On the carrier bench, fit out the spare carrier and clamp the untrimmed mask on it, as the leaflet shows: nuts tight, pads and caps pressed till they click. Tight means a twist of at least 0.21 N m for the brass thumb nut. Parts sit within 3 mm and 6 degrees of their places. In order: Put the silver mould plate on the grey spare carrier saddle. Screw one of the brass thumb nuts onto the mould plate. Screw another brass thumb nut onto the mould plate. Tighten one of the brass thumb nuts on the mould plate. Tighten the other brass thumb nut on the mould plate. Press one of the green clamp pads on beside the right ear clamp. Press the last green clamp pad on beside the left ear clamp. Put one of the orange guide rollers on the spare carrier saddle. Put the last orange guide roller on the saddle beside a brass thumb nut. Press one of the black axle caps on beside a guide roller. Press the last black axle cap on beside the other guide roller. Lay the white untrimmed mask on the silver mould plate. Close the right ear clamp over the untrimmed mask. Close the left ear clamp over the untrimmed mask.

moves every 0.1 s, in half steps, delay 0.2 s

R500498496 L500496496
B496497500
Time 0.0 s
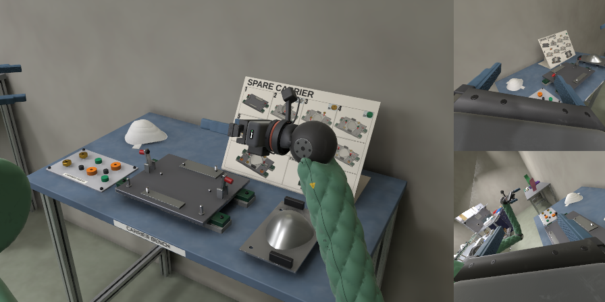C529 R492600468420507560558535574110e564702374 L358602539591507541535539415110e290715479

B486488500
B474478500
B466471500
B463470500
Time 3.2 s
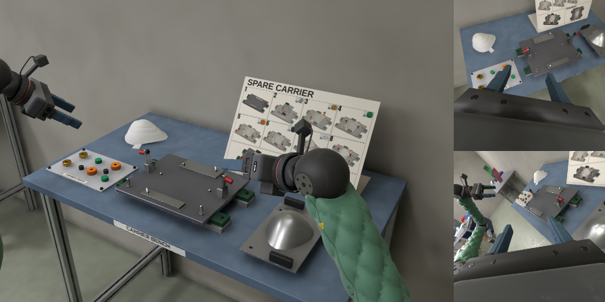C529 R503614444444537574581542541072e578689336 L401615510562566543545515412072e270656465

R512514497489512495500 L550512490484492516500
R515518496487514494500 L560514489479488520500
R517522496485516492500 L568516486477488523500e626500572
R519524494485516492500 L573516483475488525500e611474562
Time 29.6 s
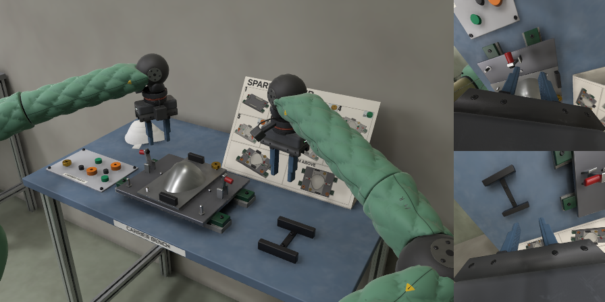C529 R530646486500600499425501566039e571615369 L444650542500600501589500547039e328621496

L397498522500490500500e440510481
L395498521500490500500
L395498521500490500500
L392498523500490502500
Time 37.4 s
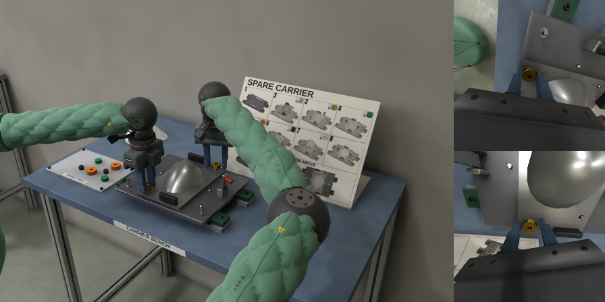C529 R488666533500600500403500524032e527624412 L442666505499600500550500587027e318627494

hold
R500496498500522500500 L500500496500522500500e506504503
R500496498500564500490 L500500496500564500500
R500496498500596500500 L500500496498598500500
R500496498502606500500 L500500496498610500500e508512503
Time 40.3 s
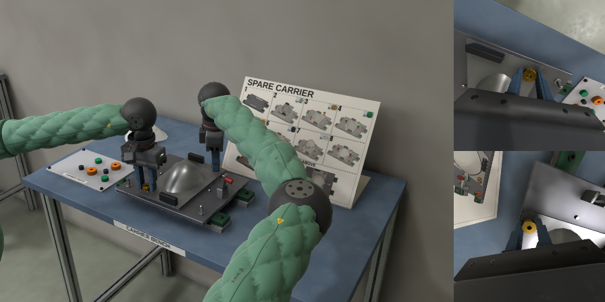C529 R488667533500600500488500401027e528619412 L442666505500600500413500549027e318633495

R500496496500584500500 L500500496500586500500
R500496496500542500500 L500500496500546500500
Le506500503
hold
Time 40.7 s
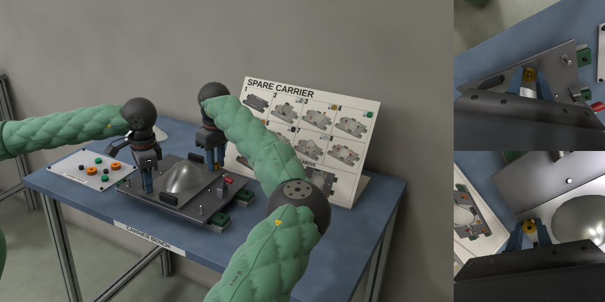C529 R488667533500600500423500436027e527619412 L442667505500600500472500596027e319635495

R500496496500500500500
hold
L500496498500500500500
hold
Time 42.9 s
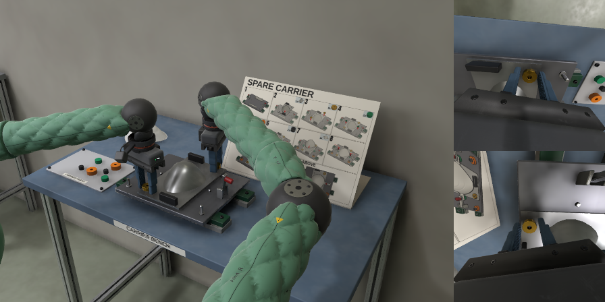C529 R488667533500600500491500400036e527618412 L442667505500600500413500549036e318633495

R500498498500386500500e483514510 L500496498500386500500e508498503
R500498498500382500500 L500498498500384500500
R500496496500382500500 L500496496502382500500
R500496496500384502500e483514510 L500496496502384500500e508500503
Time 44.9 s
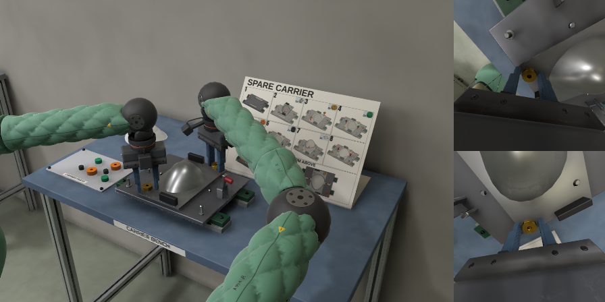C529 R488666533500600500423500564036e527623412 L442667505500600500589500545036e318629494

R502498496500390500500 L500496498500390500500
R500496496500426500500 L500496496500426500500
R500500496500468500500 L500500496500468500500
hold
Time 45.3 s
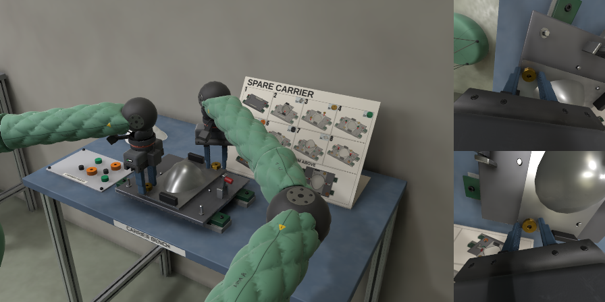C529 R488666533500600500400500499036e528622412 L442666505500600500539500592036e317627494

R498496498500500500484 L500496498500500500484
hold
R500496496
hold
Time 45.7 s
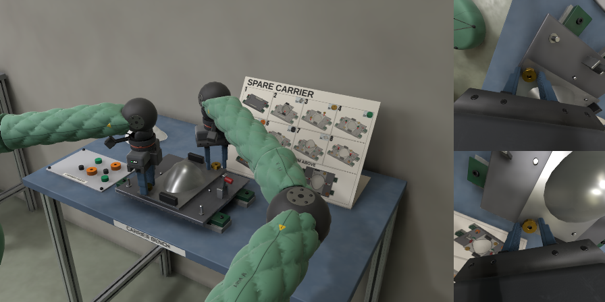C529 R488667533500600500401500485027e527623412 L442667505500600500526500597036e317627494

R500496496500506500500 L500496496500506500500
R500496496500542500500 L500496496500542500500
R500496496500584500490 L500496496500584500490e510508503
R500496496500610500500 L500496496500610500500
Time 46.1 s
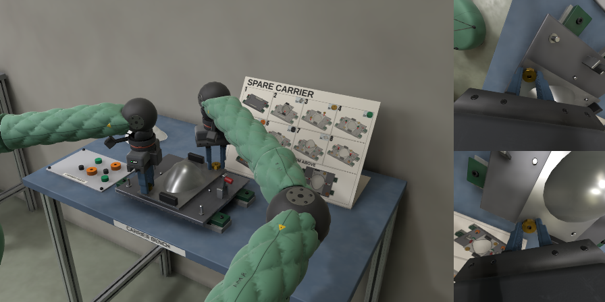C529 R488667533500600500401500486027e527623412 L442667505500600500527500596027e317627494

R500496496500616500500 L500496496500616500500
R500496496500616500500 L500496496500616500500e510510503
R500496496500616500500 L500496496500616500500
R500496496500614500500 L500496496500614500500
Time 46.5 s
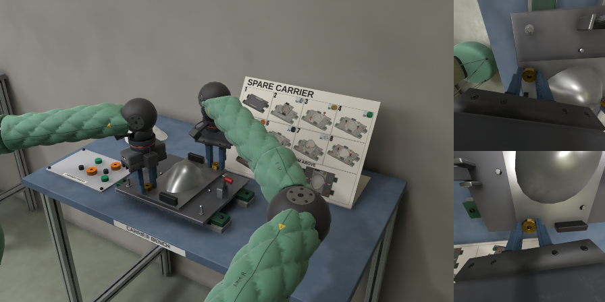C529 R488667533500600500414500552027e527622412 L442667505500600500582500558027e317629494

R500496496500616500500 L500496496500616500500e512510503
R500496496500618500500 L500496496500618502500
R500496496500616500500 L502496496500616500500
R500496498500616500500 L502496496500616500500e510508503
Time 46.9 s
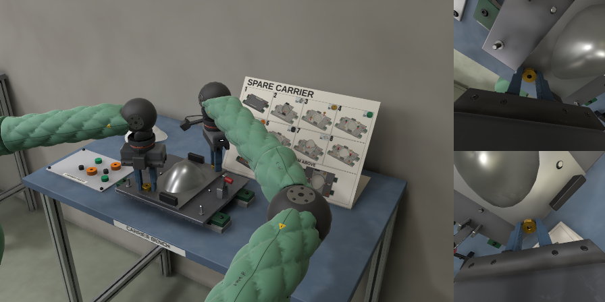C529 R488667533500600500490500599027e528622412 L442667505500600500595500469027e318630494

R498496498500614500500 L502496496500614500500
R498496498500614500500 L500496496500614500500
R500496498500616500500 L502496496500616500500
R500496498500616500500 L502496496500618500500e506510503
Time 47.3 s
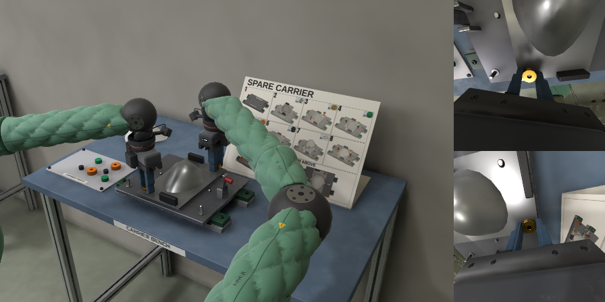C529 R488667533500600500566500575027e528621412 L442667505500600500543500410027e318631495

R500496498500614500500 L502496496500614500500
R500496498500614500500 L502496496500614500500
R500496498500616500500 L502496496500616500500e510510503
R500496498500614500500 L502496496500614500500
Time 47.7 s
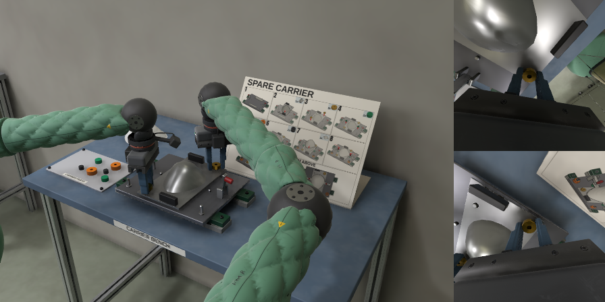C529 R488667533500600500599500513027e528620412 L442667505500600500472500404027e318631495

R500496498500618500500 L502496496500618500500e508508503
R500496498500614500500 L502496496500614500500
R502496498500616500500 L500496496500616500500
R502496498500618500500 L500496496500618500500e508506501
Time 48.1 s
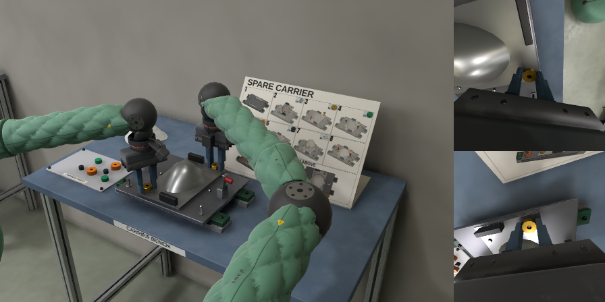C529 R488667533500600500577500436027e528619412 L442667505500600500411500455027e318632495

R502496498500616500500 L500496496500616500500
R502496498500614498500 L500496496500614500500
R502496496500614498500 L500496496500614500500e508506503
R502496496500614500500 L500496496500614500500
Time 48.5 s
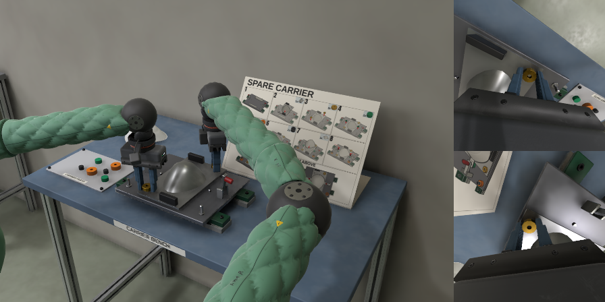C529 R488667533500600500495500400027e527619412 L442667505500600500411500545027e318634495

R502496496500612500500 L500496496500610500500
R502496496500574500500 L500496496500574502500
R502496496500532500500
L500496496500506500500
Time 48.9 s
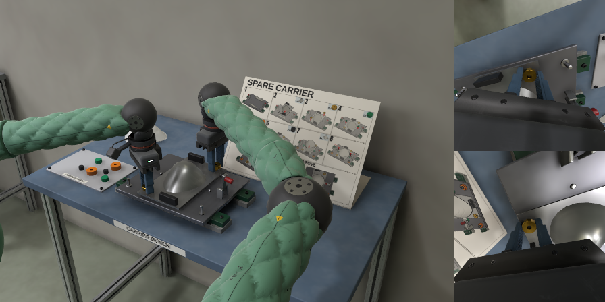C529 R488667533500600500426500433027e527617411 L442667505500600500468500595027e318634495

hold
hold
R500496496500498500510 L500496496500500500510
R500496496500498500509 L500496496500500500509
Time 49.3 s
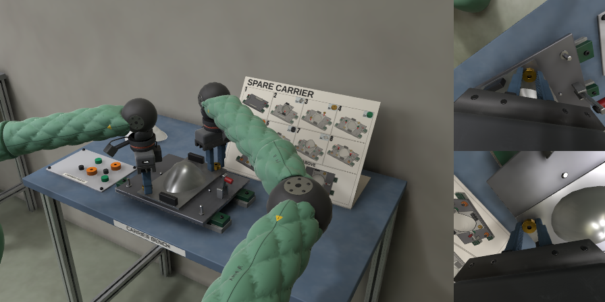C529 R488667533500600500422500438027e527617411 L442667505500600500475500597027e318634495

hold
R500498496500500500500
R500498498500496500500 L500498498500494500500
R500496498500458500500 L500498498500458500500
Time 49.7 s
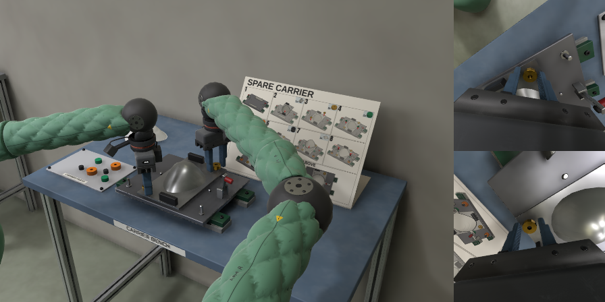C529 R488667533500600500422500438036e527617411 L442667505500600500475500597036e319634495

R500496498500416500500e480514512 L500496498500416500500e506498503
R500496496500390500500e482524514 L500496498502390500500
R500496496500384500500 L500494498502384500500
R500498496500386500500 L500496496500386500500
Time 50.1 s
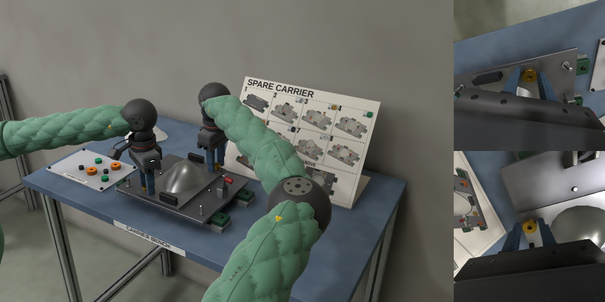C529 R488667533500600500451500413036e527617412 L442667505500600500439500580036e318634495

R500498496500384500500 L500496496500384500500
R500498496500384500500e482512512 L500498498500384500500e506500501
R500496498502384500500 L500496498500386500500
R500496498502384500500 L500496496500386500500
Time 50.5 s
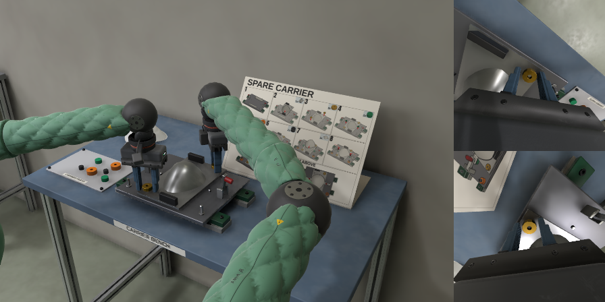C529 R488667533500600499541499409036e527619412 L442667505499600500400499500036e318633495

R500496496500384500500e482516512 L500496496502384498500e504502500
R499496496500386500500 L500496498502384500500
R499496496500384500500 L500496498500384500500
R500496496500386500500 L502498496500386500500e508502503
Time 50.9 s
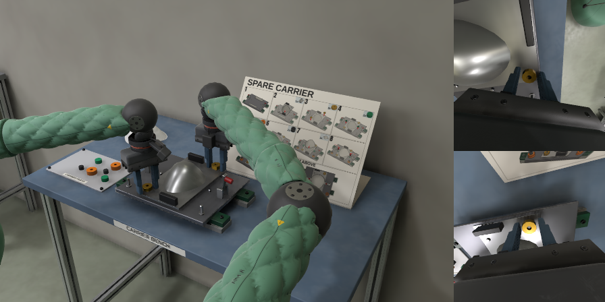C529 R488667533500600500595500468036e527620412 L442667505500600500432500426036e318632495

R502498498500386500500e480518514 L500496496500384500500
R500496498500386500500 L500494496502386500500e506494501
R500500496500386500500 L500498498502386500500
R500492496500384500500 L500494498502384498500
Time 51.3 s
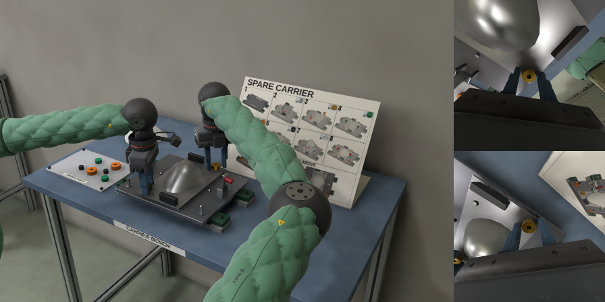C529 R488668533500600500588500547036e527622412 L442667505499600500507500400036e318631495

R500492496500384500500 L500496496500384498500
R499496496500384502500 L500498496500386500500e506500503
R500498498500382502500 L500498498500382500500
R502498496500384500500 L500496498500384500500
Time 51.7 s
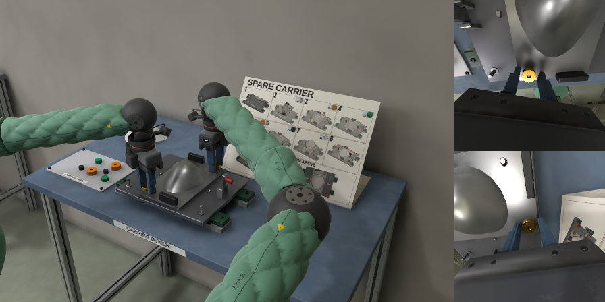C529 R488667533501600500536500593036e527622412 L442667505500600500571500430036e318631494

R500500496500384500500 L500498496500384500500e508504503
R500496498500386500500 L500496498500384500500
R500496498500386500500 L500496496500386500500e506496501
R499500496500384500500 L500498498500384500500
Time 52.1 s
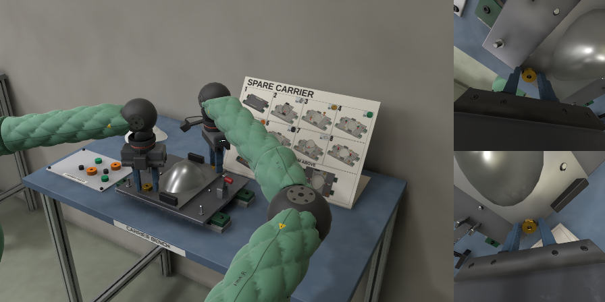C529 R488667533500600500447500585036e528621412 L442667505500600500599500515036e318629495

R500496496500384500500 L500494498500386500500
R500492498500384500500 L500494498500384500500
R500496496500388500500 L500498496500388500500e506498503
R500498496500426500500 L500498496500426500500
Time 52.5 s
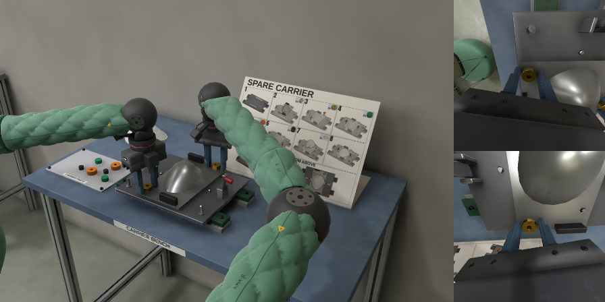C529 R488667533500600500402500518036e527623412 L442667505500600500556500583036e317628494

L500496496500466500500
R500500496500494500500
R498496498500500500484 L502496498500500500484
hold
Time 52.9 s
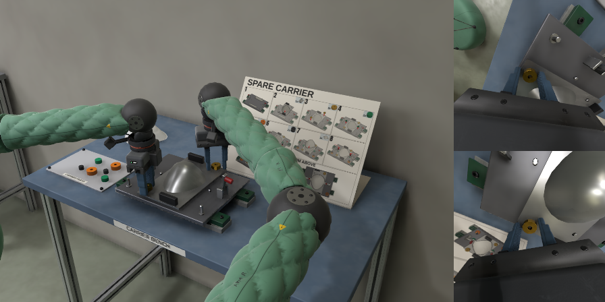C529 R488667533500600500401500485036e528623412 L442667505500600500526500597036e317627494

hold
hold
R500496496502504500500 L500496496502506500500
R500496496502540500500 L500496496500542500500
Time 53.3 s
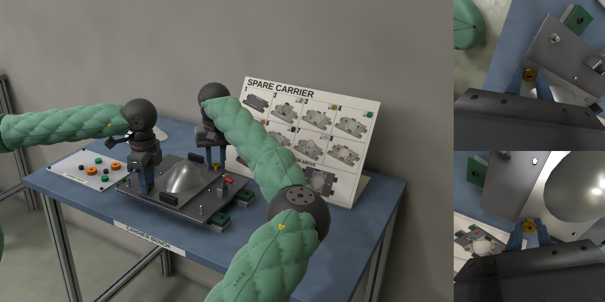C529 R488667533500600500401500485027e527623412 L442667505500600500526500597027e317627494

R500496496500584500500 L500496496500584500490
R500496496500610500490 L500496498500608500500e510510503
R500496496500616500500 L500496498500616500500
R500496496500614500500 L500496498500616500500
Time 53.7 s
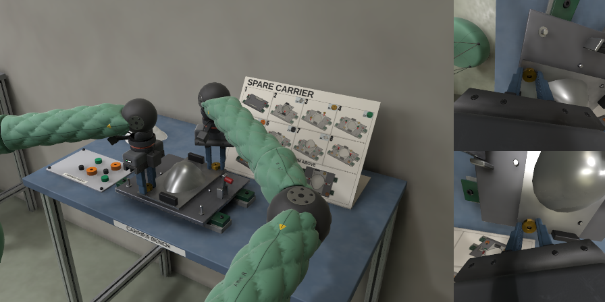C529 R488667533500600500403500523027e528622412 L442667505500600500561500579027e317628494

R500496496500616500500 L500496498500616500500e508510503
R500496496500618500500 L500496498500616500500
R500496496500618500500 L500496498502618500500
R500496496500614500500 L502496498500616500500e506506503
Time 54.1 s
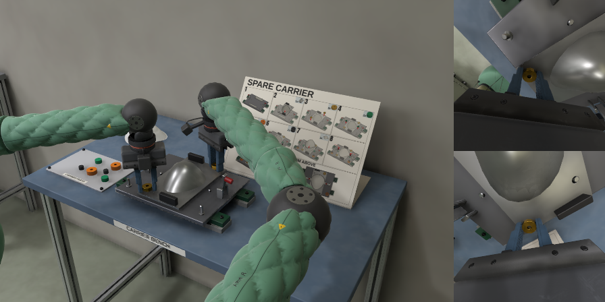C529 R488667533500600500451500587027e528622412 L442667505500600500600500510027e318629494

R500496496500614500500 L502496498500614500500
R500496498500614500500 L502496498500614500500
R498496498500616500500 L502496498500616500500
R500496498500614500500 L502496498500614500500e510506503
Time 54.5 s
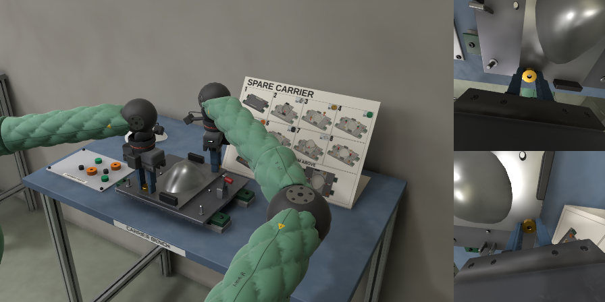C529 R488667533500600500540500592027e528622412 L441667505500600500567500426027e318630495

R500496498500616500500 L502496496500616498500
R500496498500614500500 L502496496500614498500
R500496498500616500500 L502496496500616500500
R500496498500616500500 L502496496500616500500e510510503
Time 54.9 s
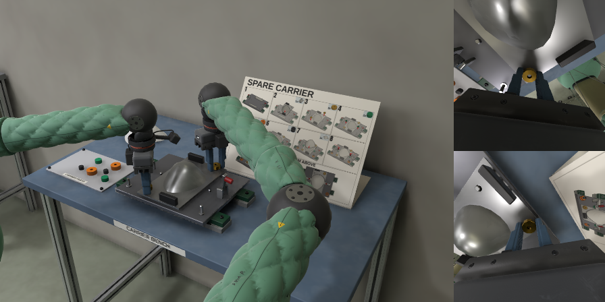C529 R488667533500600500594500533027e528621412 L441667505500600500492500400027e318631495

R500496498502616498500 L502496496500616500500
R500496498502616498500 L502496496500618500500
R500496498500614500500 L502496496500614500500e510510503
R502496498500614500500e480512512 L503496494498614500500
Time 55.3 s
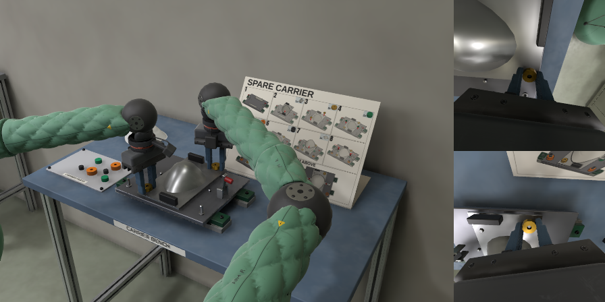C529 R488667533500600500593500462027e528620412 L441667505499600501428500431027e318632495

R502496498500616500500 L503496494498616500500e508508503
R502496498500618498500 L501496494500618500500
R502496498500616498500 L501496494500616500500
R502496498500614500500 L501496494500616502500e506506501
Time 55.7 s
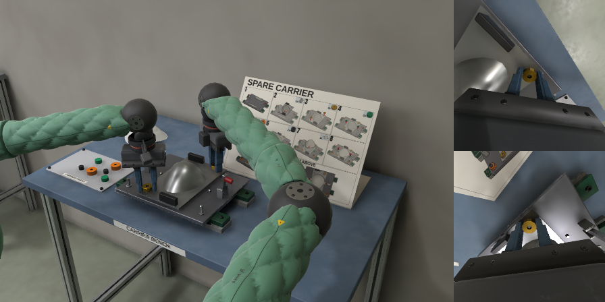C529 R488667533499600500536500407027e528620412 L442667505500600500400500506027e318633495

R502496496500614500500 L500496496500614502500
R502496496500616500500 L500496496500614502500
R502496496500612500500 L502496496500612500500
R502496496500572500500 L502496496500574500500
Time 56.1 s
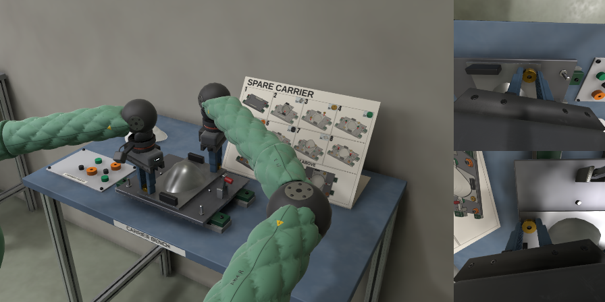C529 R488667533500600500456500410027e528620412 L442667505500600500436500577027e318634495

R500496496500532500500
hold
L502496496500500500500
hold
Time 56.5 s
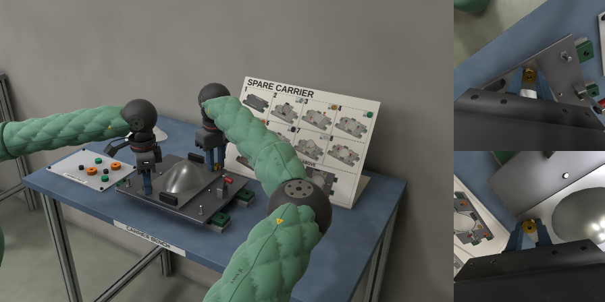C529 R488667533500600500422500437027e528619411 L442667505499600500475500597027e319635495

L500496498
hold
hold
hold
L500496498500500500500
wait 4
R502496496500500500510 L500496498500500500510
R502496496500500500509 L500496498500500500509
hold
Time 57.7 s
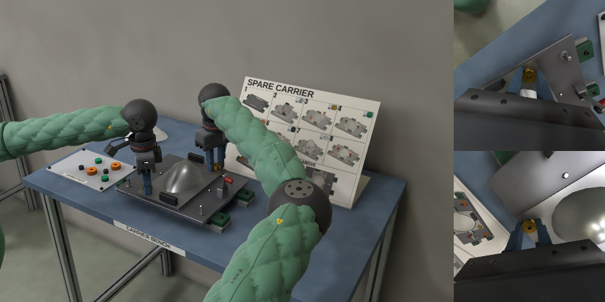C529 R488667533500600500422500437027e528619411 L442667505499600500475500597033e319635495

hold
R499498496500476500500 L500498496500476500500
R499498496500434500500 L500496496500434498500
R498496498500402500500 L502496496500402498500
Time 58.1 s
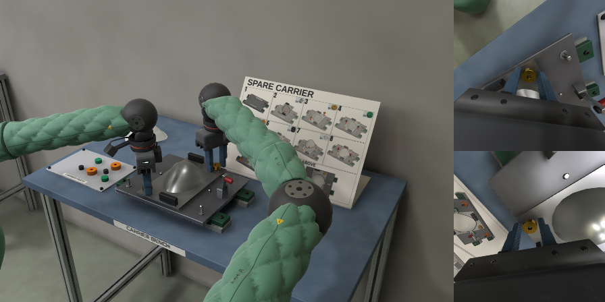C529 R488667533500600500423500436036e528619411 L442667505499600500474500597036e319635495

R500496498500390500500e478514515 L500496496500388500500e506500503
R500496496500386498500 L500496496500386500500
R502496496500386500500 L500496498502386500500
R500496496500384500500e480514516 L500496498500384500500e508500503
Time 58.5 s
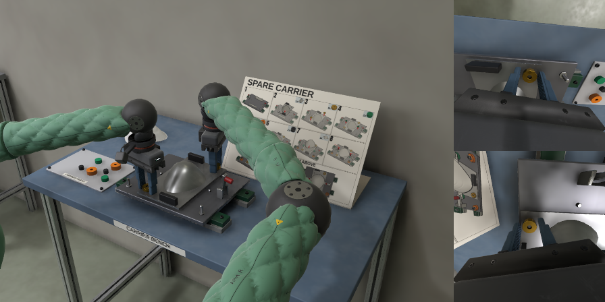C529 R488667533500600500491500400036e527619412 L442667505500600500413500549036e318634495

R500498498500386500500 L500496496500386500500
R500498496502386500500 L500496496500386500500
R500496496502384500500 L500498496500384500500
R500496496500386500500e483514510 L500496498500386500500e506498501
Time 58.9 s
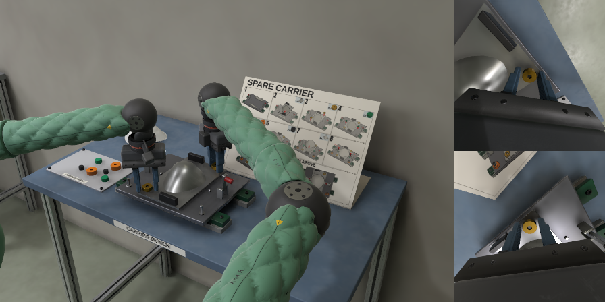C529 R488667533500600500559499419036e527620412 L442667505500600500402500479036e318633495

R498496498500386500500 L500496498502386500500
R498496498500384500500 L500496498502382500500
R500496496500384500500 L500496496500384500500
R500498496500384500500 L500496498500384500500e504498502
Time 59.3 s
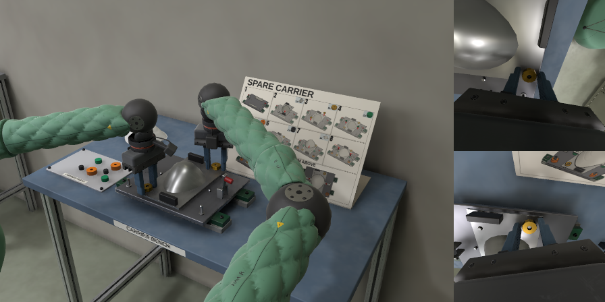C529 R488667533500600500600500498036e527621412 L442667505500600500457500410036e318633495

R502498496500384500500e484522512 L500496498500384500500
R500494496500384500500 L502496496502384500500e504496500
R500502496500382500500e480524514 L500500496502384500500
R500494498500382500500 L502492498502382500500e506498503
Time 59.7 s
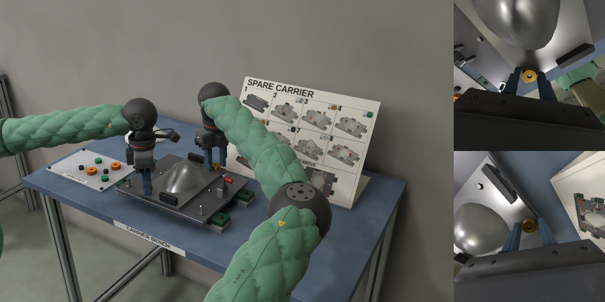C529 R488667533500600500577500564036e528621412 L442667505500600500527500404036e318632495

R500490496500384500500 L500492496500382498500e508506503
R499500496500386500500 L499502494500384500500e506510503
R500500498500384500500 L500498500500384500500
R500494498500386500500 L502494500500388500500
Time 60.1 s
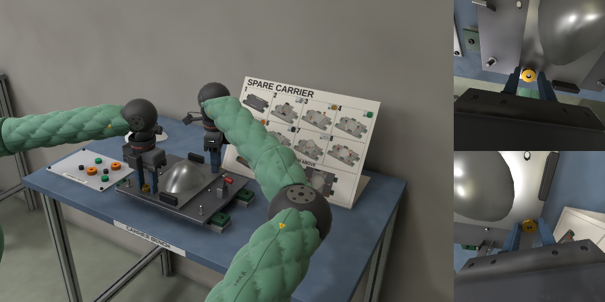C529 R488668533500600500494500600036e528622412 L442668505500600500594500465036e318631494

R500500496500384500500 L500498496500384500500e504498500
R500496496500384500500 L500496496502384500500
R500496496500384500500 L500494496502384500500
R500492496500382500500 L500494496500384500500
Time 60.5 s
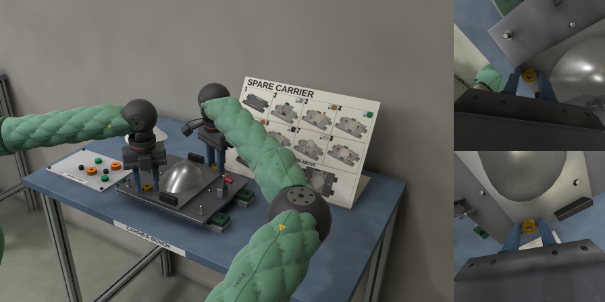C529 R488668533500600500423500564036e528624412 L442668505500600500590500544036e317630494

R500498496500384500500 L500498498500384500500e508502503
R500498498500404500500 L500498498500404500500
R500498498500450500500 L500496498500450500500
hold
